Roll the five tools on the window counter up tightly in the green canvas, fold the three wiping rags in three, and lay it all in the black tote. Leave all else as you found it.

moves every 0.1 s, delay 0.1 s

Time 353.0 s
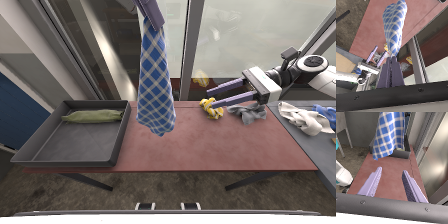C548 R539569323409542501501500600056e632544254 L497514316542587525432512573002e409499285 E500549

L500501501498494499500
L499501502497487498500
L499501501497485497500
L499501501496485497500
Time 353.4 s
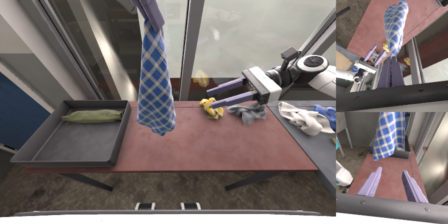C548 R539569323409542501501500600056e632544254 L497515316541587527426515566002e409499285 E500549

L499501501496485497500
L499501501496484498500
L499501501496484498500
L499501501496485497500e500493496
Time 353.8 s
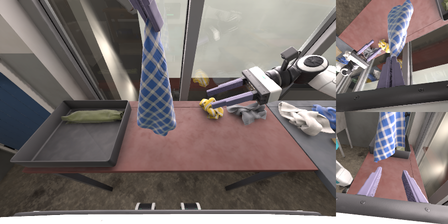C548 R539569323409542501501500600056e632544254 L496515317538587531414521546002e409497284 E500549

L499502502496485497500
L498502501496485497500
L499501501496485498500
L499501501496484498500
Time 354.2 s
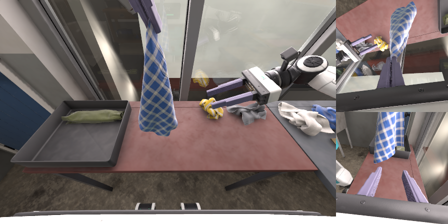C548 R539569323409542501501500600056e632544254 L496516317534588534407527523002e409495283 E500549

L499501501496484497500
L498501501496485497500
L498501501496485498500e503493496
L499501501496485498500
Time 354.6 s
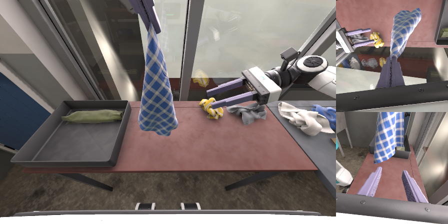C548 R539569323409542501501500600056e632544254 L495516318529589536405532499002e411493282 E500549

R500500500 L499501501496485497500
L498502502497485497500
L498501502499485497500
L498501501500485496500
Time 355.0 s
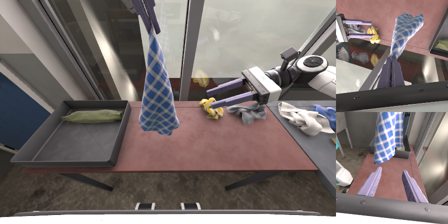C548 R539569323409542501501500600056e632544254 L494517319524590537410535475002e412491281 E500549

L498501501501485495500
L498501501501485495500e498494493
L499501501501485496500
L498501501501485496500
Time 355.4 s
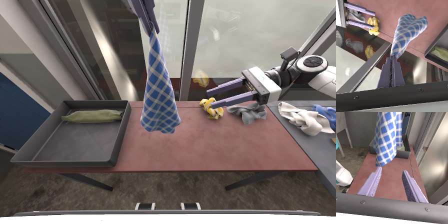C548 R539569323409542501501500600056e632544254 L494517319521588543420541456002e412489279 E500549

L498501501501486496500
L498501501501486495500
L498501501502485495500
L498501501502485496500
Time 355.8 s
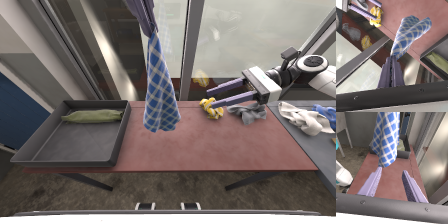C548 R539569323409542501501500600056e632544255 L493518320517586549435547440002e412487277 E500549

L498501501501485496500
L498501501501485496500
L497501501501485496500e504493495
L497501501501485495500
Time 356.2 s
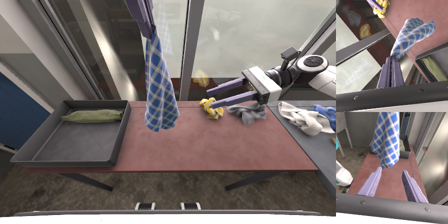C548 R539569323409542501501500600056e631544255 L492518320510584554453552429002e413485276 E500549

L497501501501485495500
L497501501501486496500
L498501501501486496500
L498501501501485496500
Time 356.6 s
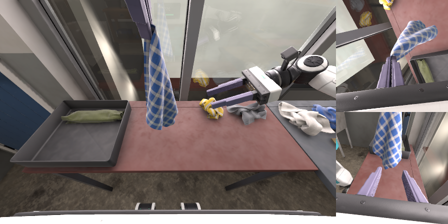C548 R539569323409542501501500600056e632544254 L490519321504582557474556421002e416482274 E500549

L497501501501485495500
L497501501502486496500e506493496
L498501501501491498500
hold
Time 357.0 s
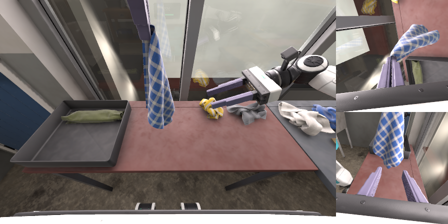C548 R539569323409542501501500600056e632544254 L489519321496581559495559419002e419480273 E500549

hold
L500500500
hold
hold
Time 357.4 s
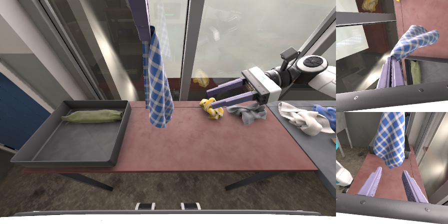C548 R539569323409542501501500600056e632544254 L489519321495581559498559419002e419479273 E500549

hold
hold
hold
hold
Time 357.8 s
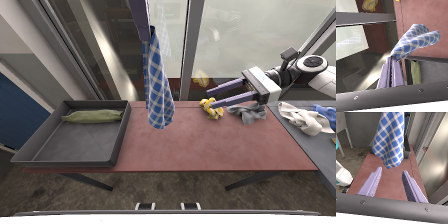C548 R539569323409542501501500600056e632544254 L489519321495581559498559419002e419479273 E500549

hold
hold
hold
hold
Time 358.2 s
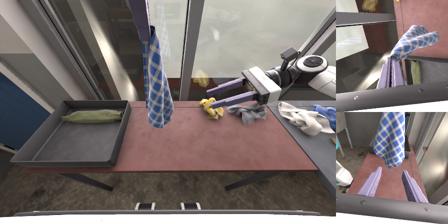C548 R539569323409542501501500600056e632544254 L489519321495581559498559419002e419479273 E500549

hold
hold
hold
hold
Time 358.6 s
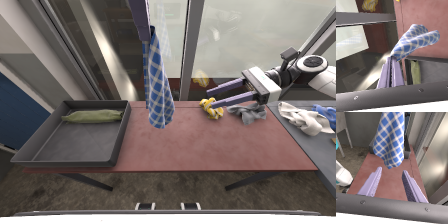C548 R539569323409542501501500600056e632544254 L489519321495581559498559419002e419479273 E500549

hold
hold
hold
hold
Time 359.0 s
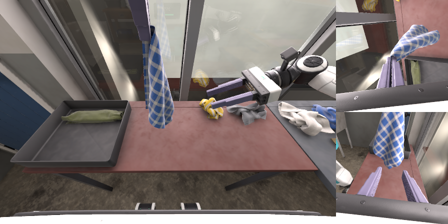C548 R539569323409542501501500600056e632544254 L489519321495581559498559419002e419479273 E500549

hold
hold
hold
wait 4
L500501500498496497500
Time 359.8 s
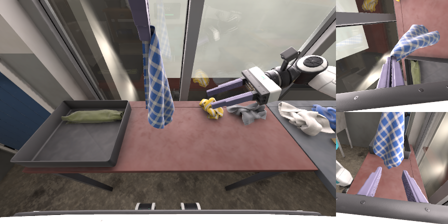C548 R539569323409542501501500600056e632544254 L489519321495581559498559419002e419479273 E500549

L500502500495491494500
L500502500493489494500
L500502500493490494500
L500502500494490494500
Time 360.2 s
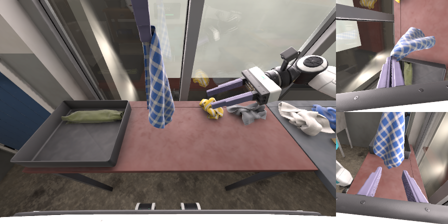C548 R539569323409542501501500600056e631544254 L489520321494586551512552415002e421480274 E500549

L500502500494490494500
L500502500494490494500
L500502500494490494500
L500502500494490494500
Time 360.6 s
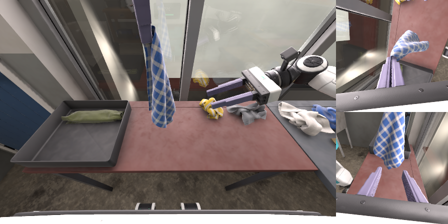C548 R539569323409542501501500600056e631544254 L489521321495590543530542414002e422481276 E500549

L500502500493489494500e503500501
L500501500493489494500
L500500500494490494500
L500501500494490495500
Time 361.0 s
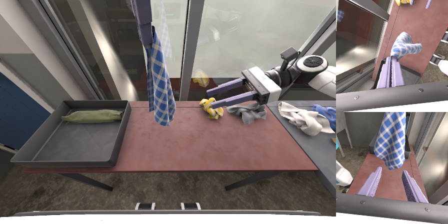C548 R539569323409542501501500600056e631544255 L489522321498595532547530417002e423481276 E500549

L500501500494490495500
L500500500496489495500
L500500500499487496500
L500500500500487497500
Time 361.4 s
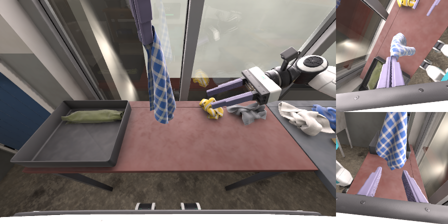C548 R539569323409542501501500600056e632544254 L489522321500597525562520424002e424482278 E500549

L500500500499487497500
L500500500499487497500
L500500500499487497500e501496496
L500500500500487497500
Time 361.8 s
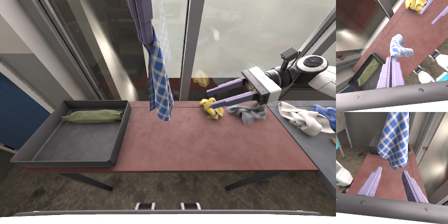C548 R539569323409542501501500600056e632544254 L489522321499597525576516438002e424482277 E500549

L500499500500487497500
L500500500499487496500
L500500500499487496500
L500500500500487497500
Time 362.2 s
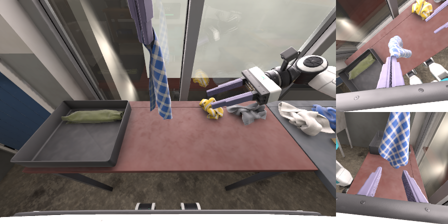C548 R539569323409542501501500600056e631544254 L489522321500597523588511454002e424480276 E500549

L500500500500487497500
L500500500499487497500
L500500500499487497500
L500500500500487497500e502496496
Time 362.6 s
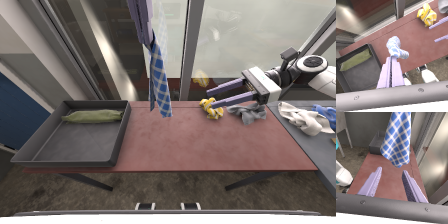C548 R539569323409542501501500600056e632544254 L489522321499597523596507472002e425480276 E500549

L500499500500487497500
L500499500499487497500
L500500500499487497500
L500501500499487497500
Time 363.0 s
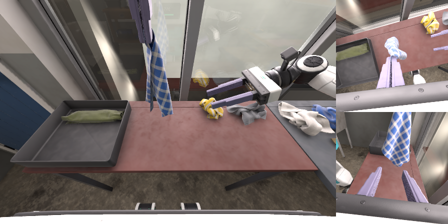C548 R539569323409542501501500600056e632544255 L489522321499598522600502492002e425479274 E500549

L500500499500487496500
L500500500500487496500
L500500500499487497500
L500500500499487497500e503496496
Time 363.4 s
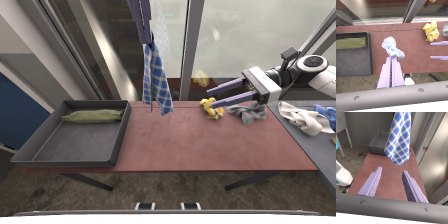C548 R539569323409542501501500600056e632544255 L489522321500598521599497512002e425478274 E500549

L500500500500487497500
L500499500501487497500
L500500500500487498500
L500500500500487497500
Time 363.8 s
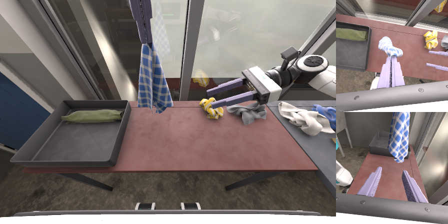C548 R539569323409542501501500600056e632544255 L489522321500598521595493532002e426477272 E500549

L501500500500487497500
L500500500500486497500
L500500500500486497500
L500500500500487497500
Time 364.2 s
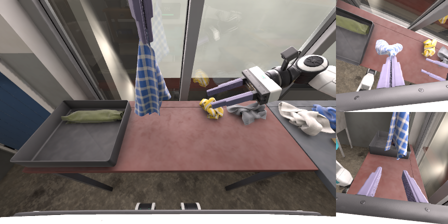C548 R539569323409542501501500600056e632544255 L489522321500598521586489550002e426476271 E500549

L500500500500487498500e502495496
L500500500500487498500
L500500500500487497500
L500500500500487497500
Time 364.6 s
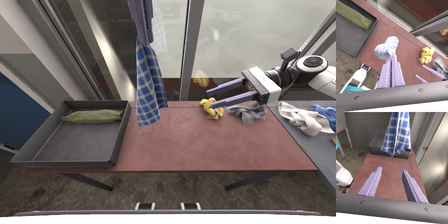C548 R539570323409542501501500600056e631544255 L489522321500598521574486566002e427475270 E500549

L500500500500487497500
L500500500500487497500
L500500500500487497500
L500499500500487497500e503496495
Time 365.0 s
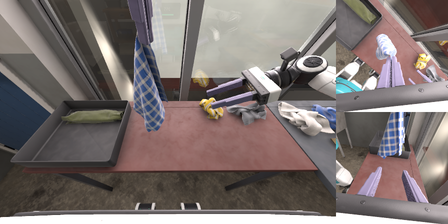C548 R539570323409542501501500600056e631544255 L489522321500598521558483580002e427474269 E500549

L500499500500487497500
L500500500500487497500
L500500500500487497500
L500500500500487498500
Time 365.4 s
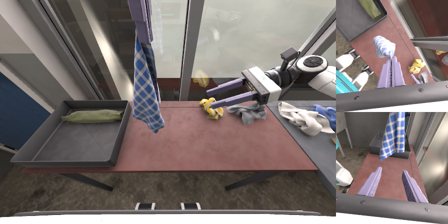C548 R539569323409542501501500600056e632544255 L489522321500598521540481589002e427473267 E500549

L500500500500488498500
L500500500500492498500
hold
hold
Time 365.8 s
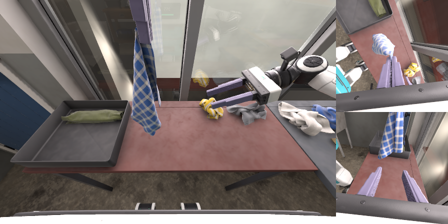C548 R539569323409542501501500600056e631544254 L489522321500598521526480594002e428472267 E500549

hold
hold
hold
hold
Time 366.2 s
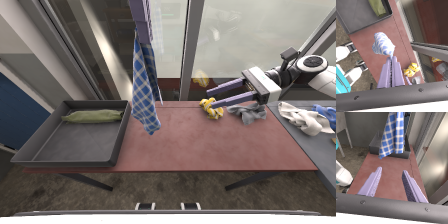C548 R539569323409542501501500600056e632544254 L489522321500598521526480594002e428472267 E500549

hold
hold
hold
hold
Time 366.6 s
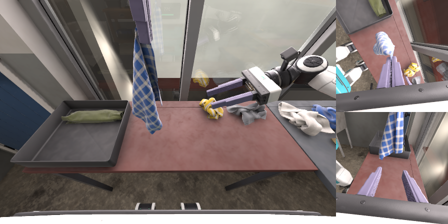C548 R539569323409542501501500600056e632544254 L489522321500598521526480594002e428472267 E500549

hold
hold
hold
hold
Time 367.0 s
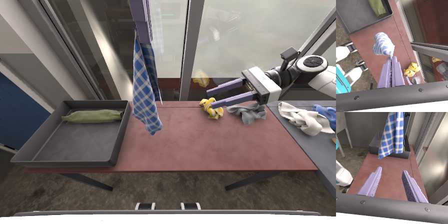C548 R539569323409542501501500600056e632544254 L489522321500598521526480594002e428472267 E500549

hold
hold
hold
hold
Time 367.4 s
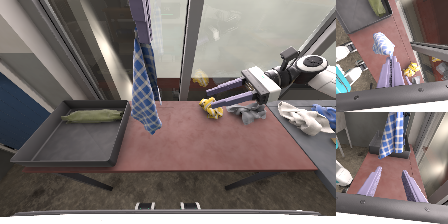C548 R539569323409542501501500600056e632544254 L489522321500598521527480594002e428472267 E500549

hold
R489501500500503500500 L500500500500496499500
R479502501500507500500 L500500500500492499500
R475502500500509500500e502494497 L500500500500491498500
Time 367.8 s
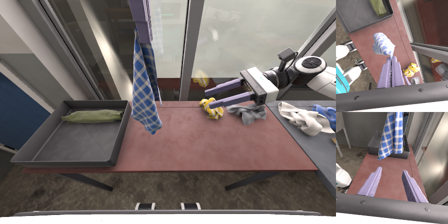C548 R536570324409542504504500600056e631544254 L489522321500598521523479595002e428472266 E500549

R476501500500510500495e502494497 L500500500500491498500
R477501501500510500500 L500500500500491498500e503497495
R477502501500509500500 L500500500500491498500
R476501501500509500500 L500499500500491498500
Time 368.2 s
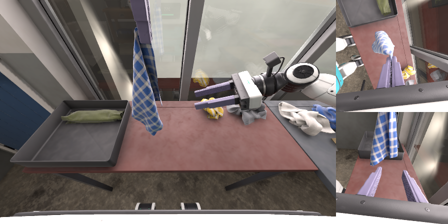C548 R525570324411542517519500598056e632543254 L489522321500598521509479597002e429471265 E500549

R476502501500509500500 L500500500500491498500
R476502500500509500500 L500500500500491498500
R476502500500509500493 L500500500500491498500
R476501501500509500500 L500500500500491498500
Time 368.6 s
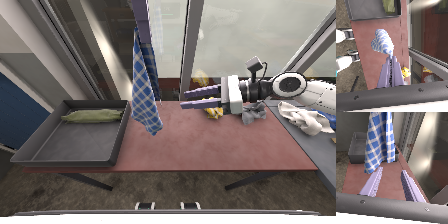C548 R515571324414542529532500595044e631542257 L489522321500598521495479598002e429470264 E500549

R476501501500509500500 L500500500500491498500
R477502500500509500500 L500500500500491498500
R479502500500508500500 L500500500500492499500
R486500501500506500500 L500500500500495499500
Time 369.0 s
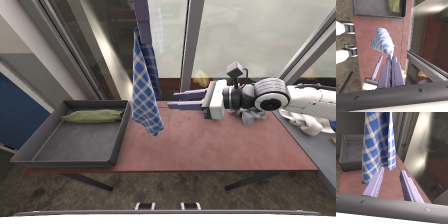C548 R504572324419542540544500590044e627537264 L489522321500598521481480596002e429470263 E500549

hold
hold
hold
hold
hold
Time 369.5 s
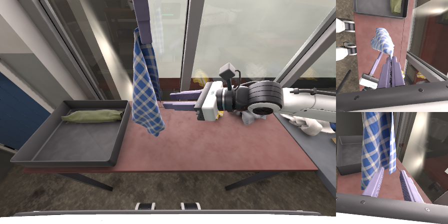C548 R502572325420542543547500588044e625539267 L489522321500598521478480595002e430470263 E500549

R499502500499505500500
R498504500499509499496
R497504501500510499500
R496503502500510499500
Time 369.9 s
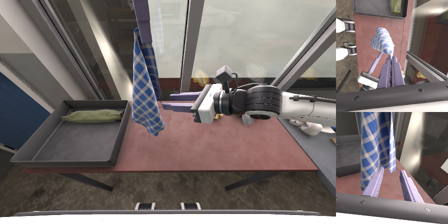C548 R501573325425544549554500584044e624542268 L489522321500598521478480595002e430470263 E500549

R496504501499511499500
R496504501499511499496
R496504502500510499500
R495504502500509499500
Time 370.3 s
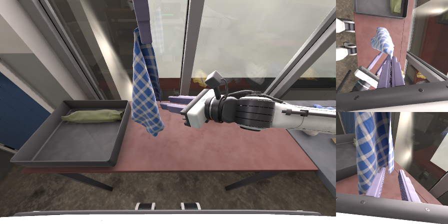C548 R499575325434545560567500574036e619549273 L489522321500598521478480595002e430470263 E500549

R495505503499506500500
R494505505
R493506508
R491507509
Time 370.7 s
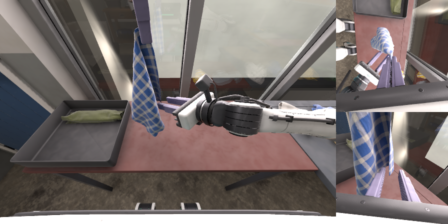C548 R497577327439546564572500569036e613553278 L489522321500598521478480595002e430470263 E500549

R491507508
R492505508
R494503507
R496502504
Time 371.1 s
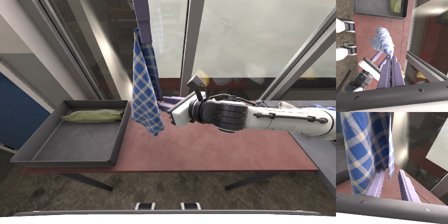C548 R493579331438546564572500569036e610555281 L489522321500598521478480595002e430470263 E500549

R498501502
hold
hold
R500500500500500500464
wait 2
